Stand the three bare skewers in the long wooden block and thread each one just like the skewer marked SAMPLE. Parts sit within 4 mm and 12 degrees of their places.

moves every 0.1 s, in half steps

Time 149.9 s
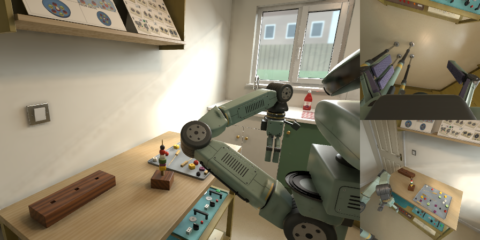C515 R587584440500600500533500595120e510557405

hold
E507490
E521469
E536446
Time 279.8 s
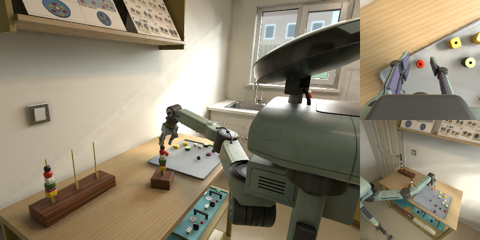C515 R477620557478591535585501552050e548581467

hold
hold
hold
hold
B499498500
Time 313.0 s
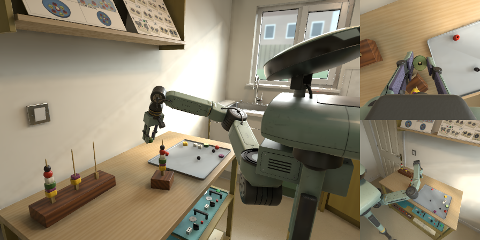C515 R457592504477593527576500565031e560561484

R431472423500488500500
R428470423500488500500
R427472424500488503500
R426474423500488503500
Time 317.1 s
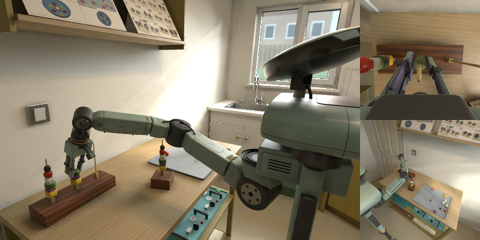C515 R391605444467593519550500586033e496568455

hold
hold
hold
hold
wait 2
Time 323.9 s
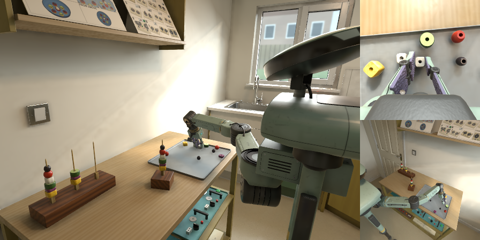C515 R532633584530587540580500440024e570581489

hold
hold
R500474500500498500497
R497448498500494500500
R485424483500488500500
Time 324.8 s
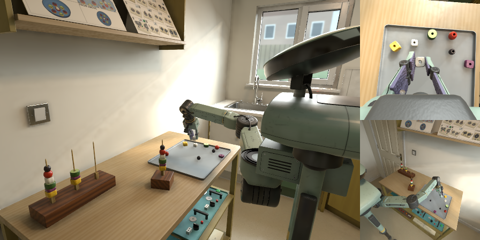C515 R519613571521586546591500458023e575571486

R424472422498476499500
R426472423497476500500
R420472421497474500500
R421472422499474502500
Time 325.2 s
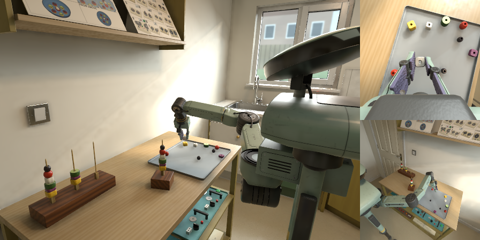C515 R505608557514586548596500473023e576566485

R421472422500474500500
R422472421498474499500
R423472424498474499500
R423474424499474502500e470490499
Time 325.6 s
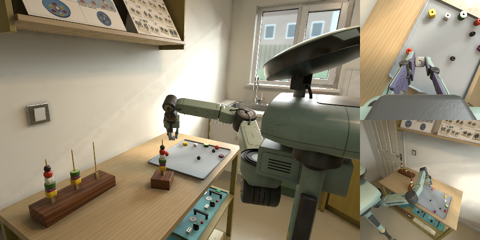C515 R486601538503586550600500494023e571562484

R423472424499474502500e467492500
R424472425499476502500
R423470424500474500500
R423472424500474500500
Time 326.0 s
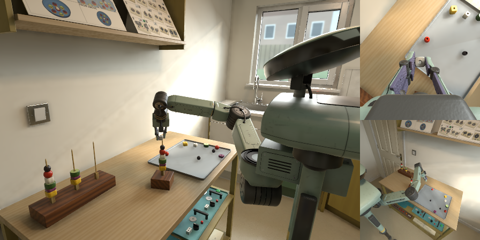C515 R470594521493586550599500513023e564559483

R422472421498474499500
R422472421500474500500
R423470424499474502500
R423472424499474502500
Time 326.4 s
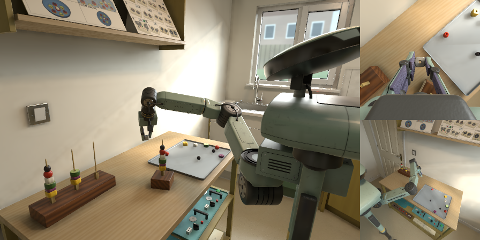C515 R455589506485587548595500530023e553556481

R424472425500474500500e437508493
R421470422500474500500e428520494
R424472425500474500500e432510487
R424472425500474500500
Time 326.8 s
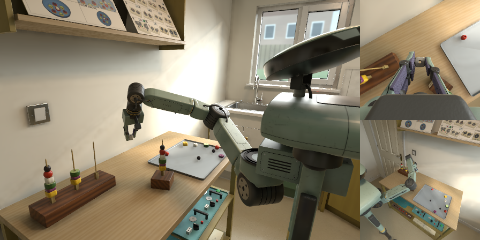C515 R437582488476587543587500550023e538557478

R423472424500474500500
R421472422499474502500
R423472424500474503500
R424470425502474501500
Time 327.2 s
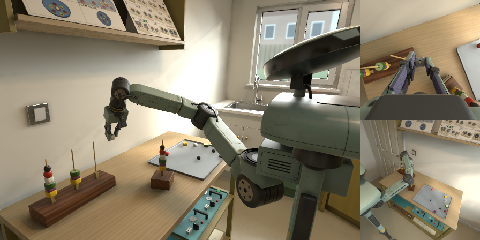C515 R420576472468587538576500565023e524554471

R422470421502474501500
R421472419499474502500
R423476424499474502500
R422482425502474501500
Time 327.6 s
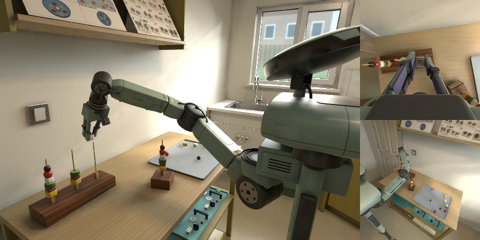C515 R403570455461587530562500579023e509552460

R425488428502474501500
R442496441502480501500
R461502462500486503500
R479502481
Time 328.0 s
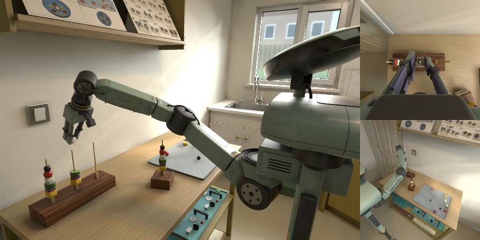C515 R393570444458587526551500586023e499553449

hold
hold
hold
hold
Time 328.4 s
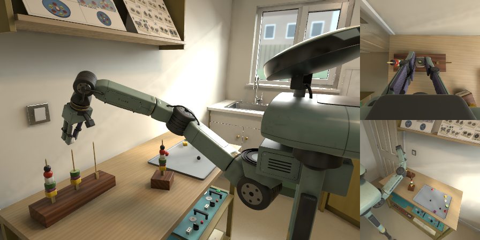C515 R392570444457586525551500586023e499553449

hold
R500520500
R500538500
R500544500
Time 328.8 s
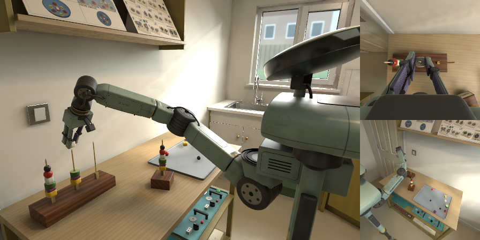C515 R392575444457586525551500586023e499555451

R500540500e499524517
R500548500
R500562500
R500576500
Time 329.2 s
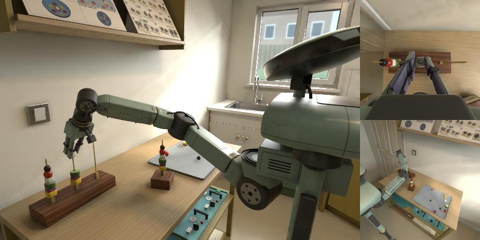C515 R392584443457586525551500586023e500560455

R500580500
R500570500
R502550501
R501526498
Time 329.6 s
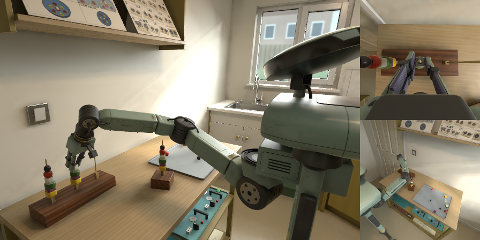C515 R392600444457586526551500586023e501567459

hold
hold
hold
R500500500500500500512
hold
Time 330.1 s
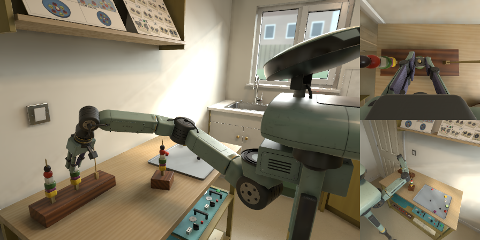C515 R392600443457586525551500586024e501567460

hold
hold
hold
hold
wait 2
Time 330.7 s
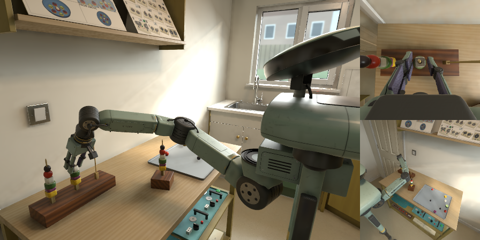C515 R392600443457586525551500586035e501567460

R520496491
R543492478
R566486468498502499500
R580486474498504496500
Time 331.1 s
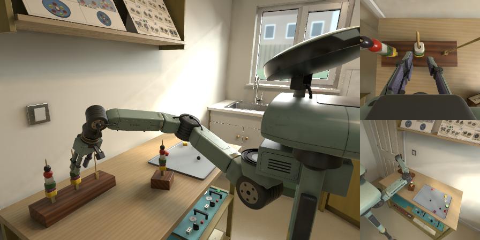C515 R403598438457587525551500586036e506565463

R572498516498506496500e547496537
R554508563498508496507e550510543
R541516594497508495500
R533518603497508495500
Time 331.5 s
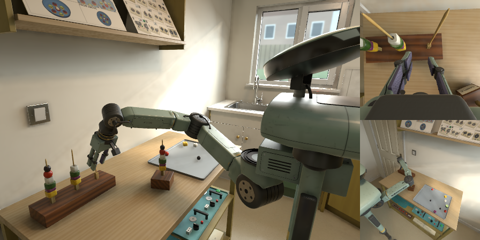C515 R414600452460588526556500583042e517565472

R531518599498508496500
R535520597498508496500
R541520599498508496500
R545520597498508496500
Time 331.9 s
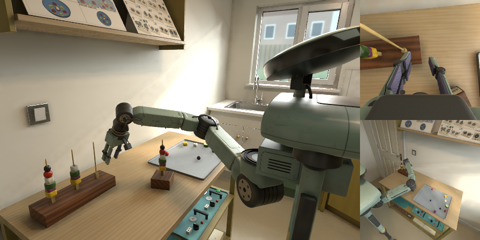C515 R422604473464589527561500580042e527569479

R548518591498506499500
R552518589498506499500e556522526
R557518586498508496500e554522522
R560518588498508496500
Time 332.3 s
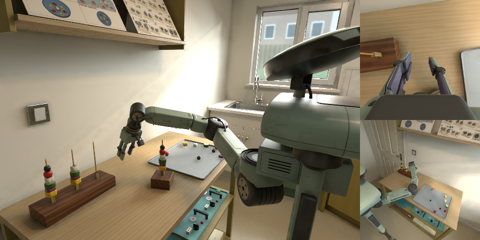C515 R433608492467591527564500576042e539573484

R560518586498508496500
R560518586498508496500
R560518586498508496500
R561518587497506498500
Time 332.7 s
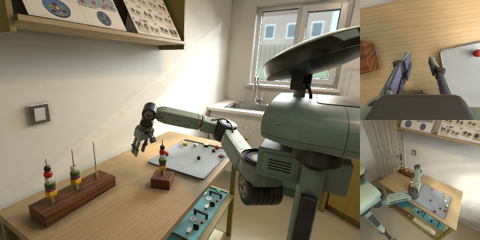C515 R446611511471592527568500573042e551576487

R561518584498506499500
R561518584498508499500
R559518583498508496500
R558518584498508496500
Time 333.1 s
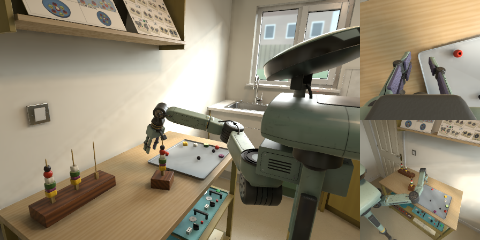C515 R458615526473593527571500570043e559578488

R561518587497508498500e522518505
R559518583498506499500
R561518584500508497500
R556516578500508497500
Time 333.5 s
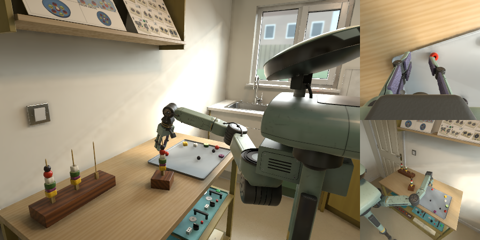C515 R472619547477594527576500565043e564582489

R544512563498506499500
R529510541
R515504520
R505500507
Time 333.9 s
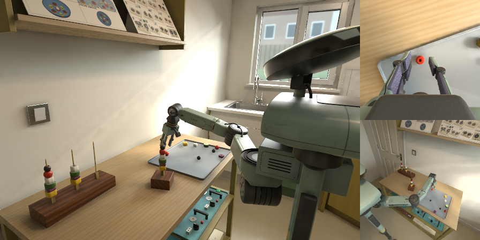C515 R478621554478594526577501564042e565583489

hold
hold
hold
R499516502
R499532502
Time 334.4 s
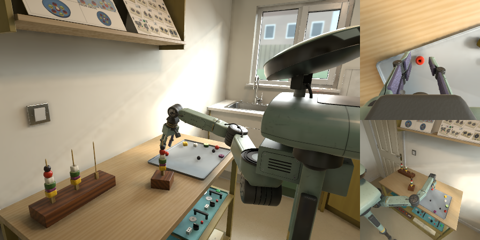C515 R478623555478594526577500564042e565583489

R499544502
R500546500
R500542500
R500530500
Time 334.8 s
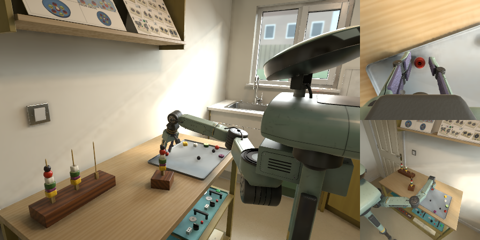C515 R477631555478594527577500564043e566588490

R498516499
R498504499
R500500500
R500500500500500500482
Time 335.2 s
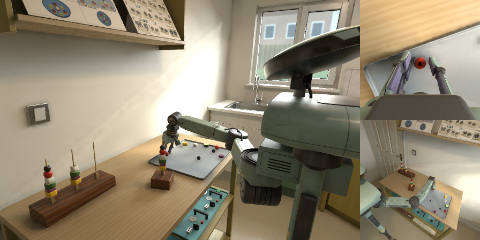C515 R477633555478594526577500564043e566589490

hold
hold
hold
hold
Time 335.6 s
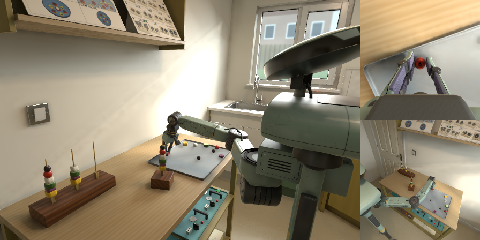C515 R477633555478594526577500564028e566589490

R500500500500500500494
hold
hold
hold
hold
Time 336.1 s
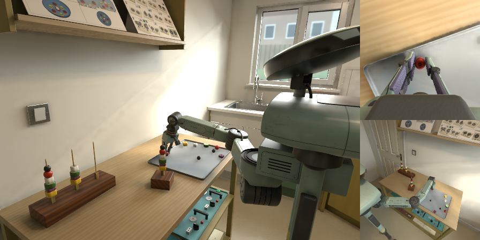C515 R477633555478594526577500564026e566589490

R500476500
R498450499
R490424487500498500500
R477414471500496500500
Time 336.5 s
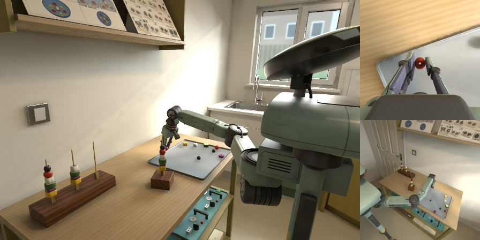C515 R476621553477594526576500565026e565584489

R460420451501494498500
R448440433501494498500e470472496
R440448424500492500500
R440454424499492502500
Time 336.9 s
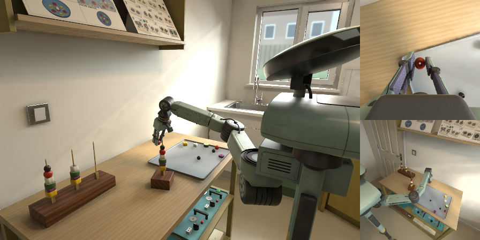C515 R465608539476594526573500568026e560577488

R440452422499492502500
R440452422500494500500
R440452424500494500500
R440450422500492500500
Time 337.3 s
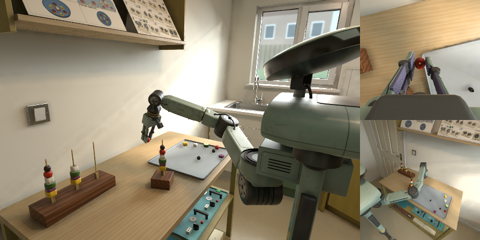C515 R452598522475594525569500572026e552570486

R438450420500492500500
R440452422500492500500
R438452423499492502500
R438452423500494503500
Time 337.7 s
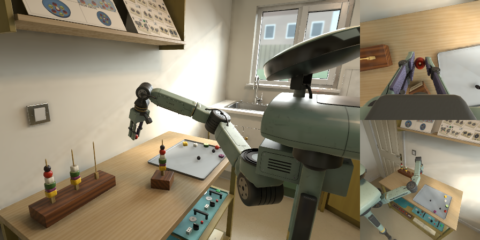C515 R439587505473593523565500576026e541564482

R438454420502494501500
R438458420500492500500
R435460418500492500500
R437462419502492501500
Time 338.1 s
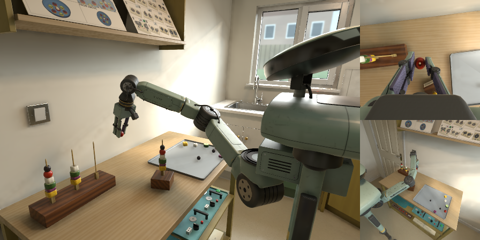C515 R425578488472593522561500579026e527558474

R437464419502494501500
R437466419500494503500
R435470415500492503500
R436478416502492501500
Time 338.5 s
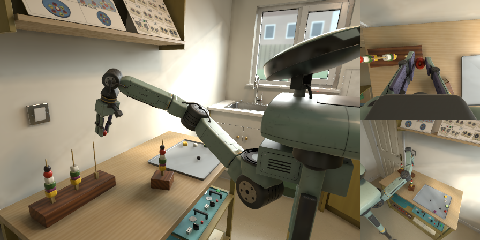C515 R413572472470593521558500582026e513553463

R435484415502492501500
R433488414502492501500
R433496414500494503500
R437504422500494503500
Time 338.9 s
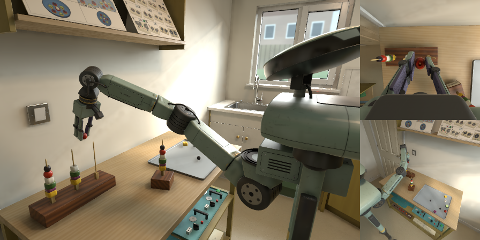C515 R397570452468593520553500585026e499552448

R448506436
R465504454500496500500
R483502479
hold
